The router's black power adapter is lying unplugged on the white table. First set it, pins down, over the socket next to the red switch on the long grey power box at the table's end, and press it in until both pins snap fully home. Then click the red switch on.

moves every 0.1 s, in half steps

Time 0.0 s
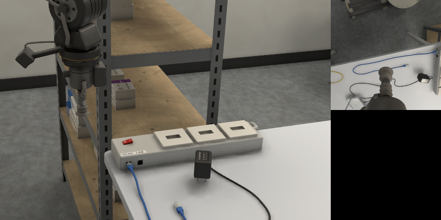C526 R470607468500600500468500595040e398522502

hold
R506504506
R514510515
R528518532
R543528550
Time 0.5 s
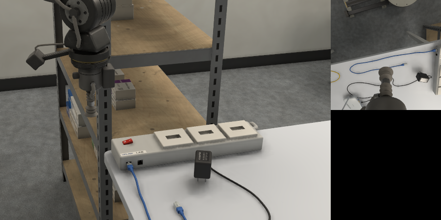C526 R474610473500600500468500595040e400523502

R558538564500498500500
R568546574
R571548581
R572548583501498498500
R571548581
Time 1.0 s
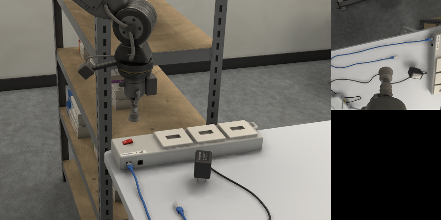C526 R493623494500600500466500594040e417529503

R571548581
R571548581500498500500
R571548581
R569550580
R569552580501498498500
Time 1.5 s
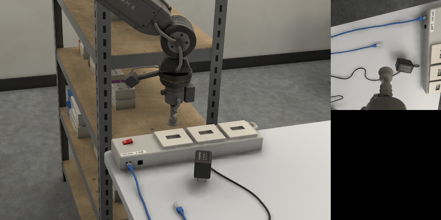C526 R511635514499600500465500594040e436542510

R570554578
R569560577
R559564566
R548564553
R533554535501498498500
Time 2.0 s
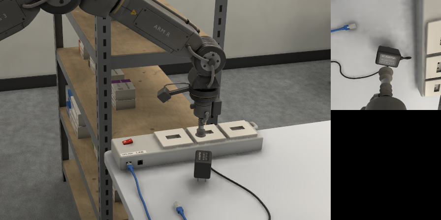C526 R529654534500600500464500593040e452563519

R515540518
R506524506
hold
hold
hold
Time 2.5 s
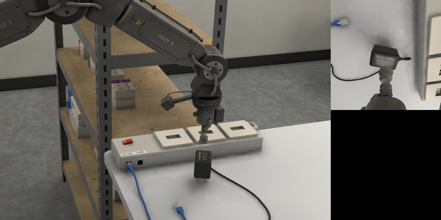C526 R531658536500600500464500593040e455568521

R502520497
R505538496500500500460
R504542498
R501534498
R501522498
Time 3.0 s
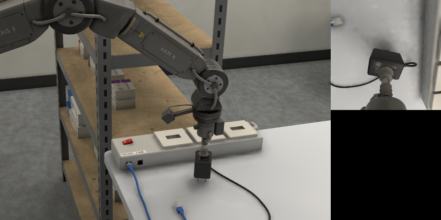C526 R531667535500600500464500593000e457573521

R500516500
hold
hold
R500502500
R500498500
R500492500500502500500
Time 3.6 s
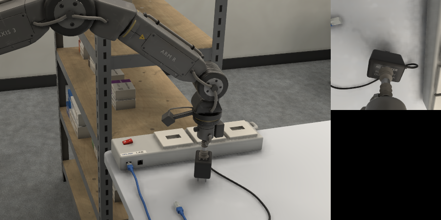C526 R532668535500600500464500593000e457574521

R500484500500504500500
R500478500500512500500
R500474500500522500500
R499468502500534500500
R499464502500546500500
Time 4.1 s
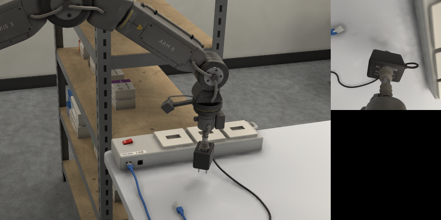C526 R531660535500600500485500599000e456570522

R497460505499556502500
R497456505499564502500
R494456510500566500500
R492458514500566500500
R489460519500566500500
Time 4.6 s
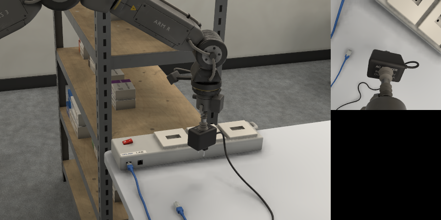C526 R530649538500600500545500590000e452564527

R487462522500566500500
R484468528500568500500
R482472531500568500500
R481476533500566500500
R479482536500566500500
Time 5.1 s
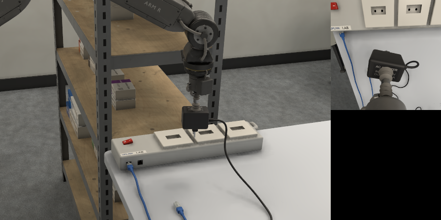C526 R525641546500600500589500545000e446558534

R480488539500568500500
R479490541500568500500
R477494540502568501500
R477494540500568500500
R478496538500566500500
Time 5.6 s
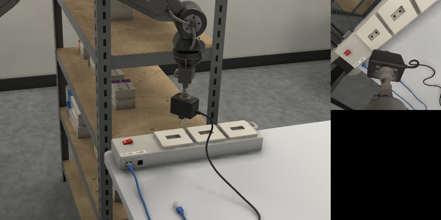C526 R520639556500600500599500487000e440556543

R478500538500566500500
R480502535500562500500
R482506531500556500500
R485508526500546500500
R488510521500534500500
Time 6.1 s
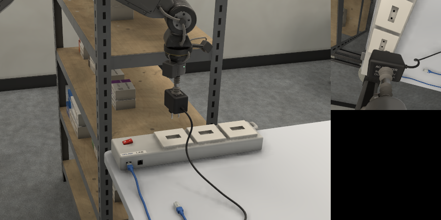C526 R514640566500600500576500435000e435556550

R492512514500520500500
R496514507500510500500
R498512503
R499506502
R499502502500500500500
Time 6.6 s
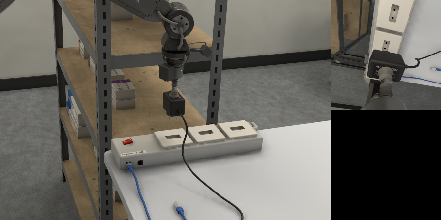C526 R513643568500600500571500430000e435557552

hold
R500500500
hold
R501502498
R503516499
R503532502500502500500
R503540502
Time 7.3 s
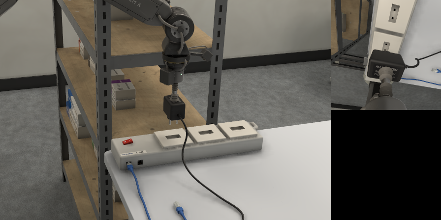C526 R513647568500600500571500429000e436559553

R502540501
R500532500
R500520500
hold
hold
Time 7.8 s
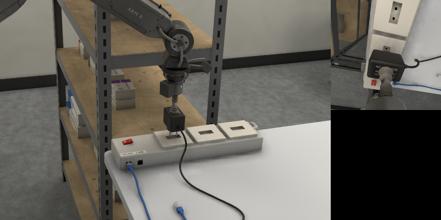C526 R514654568500600500570500429000e438563553

hold
R500502500
R500506500
R500510500
R500514500
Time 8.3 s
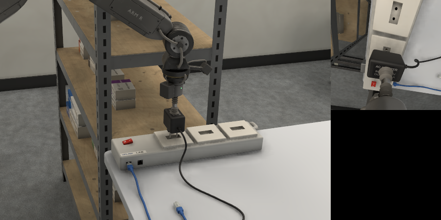C526 R514655568500600500570500429000e438564554

R500520500
R500524500
R500522500
R498528499
R498534499
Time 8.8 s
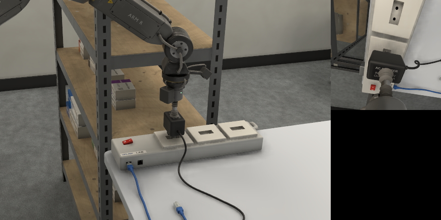C526 R514658568501600500570500429000e439565554

R498536499
R500536500
R500530500
R498534499
R498536499
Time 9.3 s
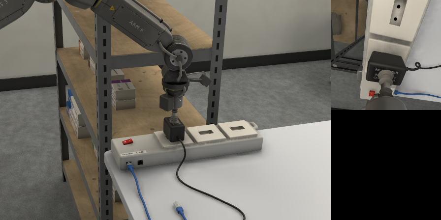C526 R514664568501600500570499429000e441568554

R498528499
hold
hold
R498514499
R498504499
R498498499
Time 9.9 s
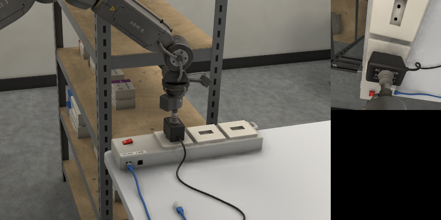C526 R514664568500600500570500429000e441568554

R499494497
hold
R498494499
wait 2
R499496497500500500530
hold
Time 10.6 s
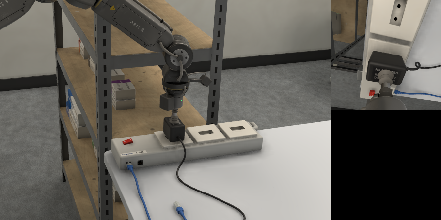C526 R514663568500600500570500429000e441568554

hold
hold
R498500499
hold
hold
hold
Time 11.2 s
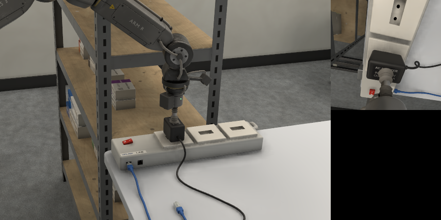C526 R514662568500600500570500429040e440568554

R498492499
R492478498
R475468495
R454462492
R433476489
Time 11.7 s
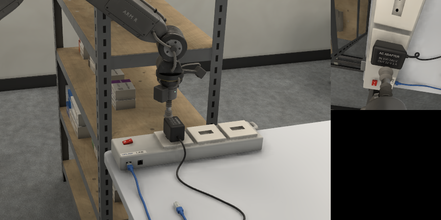C526 R508656567500600500570500429040e435560554

R420496486
R422518487
R430538489
R453558493
R477570496
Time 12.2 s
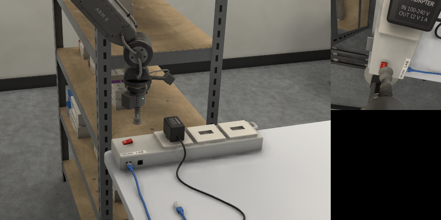C526 R489663564500600500571500429040e428552554

R492560498
R497542498
R500522500
hold
hold
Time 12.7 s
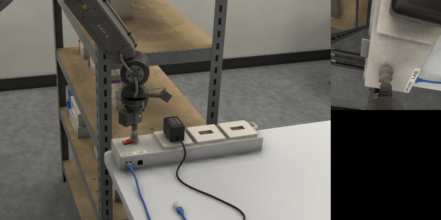C526 R488673564500600500571500429040e432558556

hold
R500510500
R500520500
R500524500
R498524499
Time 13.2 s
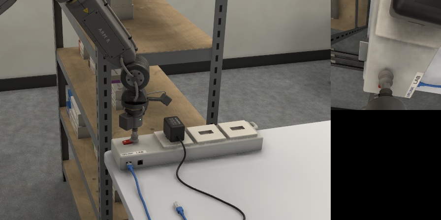C526 R489676564500600500570500429040e433559557

R497518498
hold
hold
R494496499
R494480499
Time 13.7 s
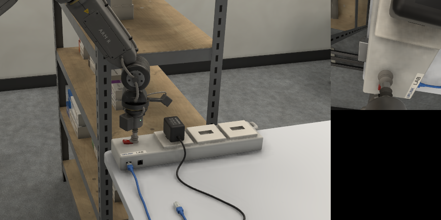C526 R489676564500600500570500429040e433560557

R497450498
R500424500
R500414500
R500418500
R500438500
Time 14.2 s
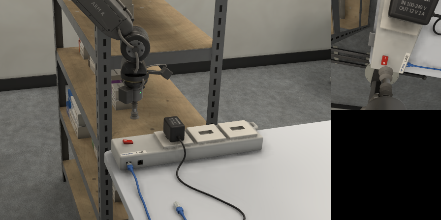C526 R488655564500600500570500429040e425549553

R500460500
R500482500
hold
R500500500
hold
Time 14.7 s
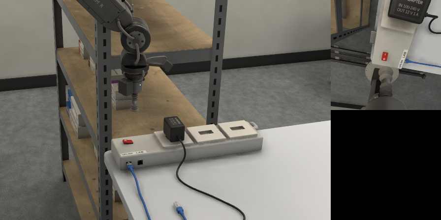C526 R488652564500600500570500429040e422546552

hold
hold
hold
hold
hold
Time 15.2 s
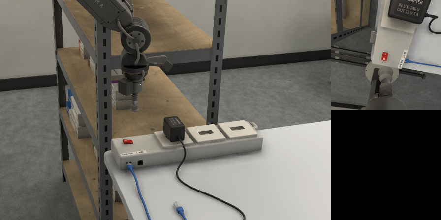C526 R488652564500600500570500429040e422546552

done
